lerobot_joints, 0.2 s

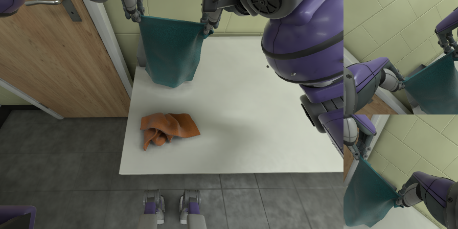R joints 84 33 -39 129 29 -98 46, 536 -91 1050, 34 5 -94, 93 15 35, 0, tips 15 38 126, 22 52 126, 5 50 125, -13 47 122. L joints 138 48 -98 128 45 -71 82, 543 86 1070, 36 -6 -93, -92 14 -37, 0, tips 15 -44 124, 23 -53 126, 4 -43 123, -13 -47 122. Torso joints 392. Base. Head 0 62. Camera 163 0 1252, 47 0 -88, 0 -100 0
{"right_j1.pos": 83.7, "right_j2.pos": 32.5, "right_j3.pos": -38.8, "right_j4.pos": 129.1, "right_j5.pos": 28.8, "right_j6.pos": -98.2, "right_j7.pos": 46.5, "right_grip.pos": 0, "right_thumb_x.pos": 14.7, "right_thumb_y.pos": 38.3, "right_thumb_z.pos": 125.7, "right_index_x.pos": 21.7, "right_index_y.pos": 51.6, "right_index_z.pos": 126.0, "right_middle_x.pos": 5.3, "right_middle_y.pos": 50.3, "right_middle_z.pos": 124.9, "right_ring_x.pos": -12.8, "right_ring_y.pos": 47.4, "right_ring_z.pos": 121.8, "left_j1.pos": 137.5, "left_j2.pos": 47.6, "left_j3.pos": -98.2, "left_j4.pos": 127.6, "left_j5.pos": 45.3, "left_j6.pos": -71.4, "left_j7.pos": 82.1, "left_grip.pos": 0, "left_thumb_x.pos": 14.7, "left_thumb_y.pos": -44.1, "left_thumb_z.pos": 124.0, "left_index_x.pos": 22.6, "left_index_y.pos": -52.7, "left_index_z.pos": 126.4, "left_middle_x.pos": 3.9, "left_middle_y.pos": -42.6, "left_middle_z.pos": 123.1, "left_ring_x.pos": -12.7, "left_ring_y.pos": -47.2, "left_ring_z.pos": 121.6, "t1.pos": 391.5, "forward.pos": 0.0, "left.pos": 0.0, "turn_left.pos": 0.0, "pan.pos": 0.1, "tilt.pos": 62.1}

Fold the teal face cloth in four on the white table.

{"right_j1.pos": 86.5, "right_j2.pos": 32.7, "right_j3.pos": -36.3, "right_j4.pos": 128.7, "right_j5.pos": 30.1, "right_j6.pos": -96.9, "right_j7.pos": 44.8, "right_grip.pos": 0, "right_thumb_x.pos": 20.3, "right_thumb_y.pos": 82.9, "right_thumb_z.pos": 100.9, "right_index_x.pos": 17.8, "right_index_y.pos": 24.1, "right_index_z.pos": 112.0, "right_middle_x.pos": 4.9, "right_middle_y.pos": 38.3, "right_middle_z.pos": 118.9, "right_ring_x.pos": -12.8, "right_ring_y.pos": 47.3, "right_ring_z.pos": 121.8, "left_j1.pos": 140.9, "left_j2.pos": 48.8, "left_j3.pos": -96.7, "left_j4.pos": 128.2, "left_j5.pos": 43.8, "left_j6.pos": -70.4, "left_j7.pos": 81.7, "left_grip.pos": 0, "left_thumb_x.pos": 20.8, "left_thumb_y.pos": -81.8, "left_thumb_z.pos": 100.4, "left_index_x.pos": 17.3, "left_index_y.pos": -24.0, "left_index_z.pos": 111.4, "left_middle_x.pos": 5.5, "left_middle_y.pos": -35.9, "left_middle_z.pos": 119.0, "left_ring_x.pos": -12.7, "left_ring_y.pos": -47.1, "left_ring_z.pos": 121.6, "t1.pos": 391.6, "forward.pos": 0.0, "left.pos": 0.2, "turn_left.pos": 0.0, "pan.pos": 0.1, "tilt.pos": 62.0}
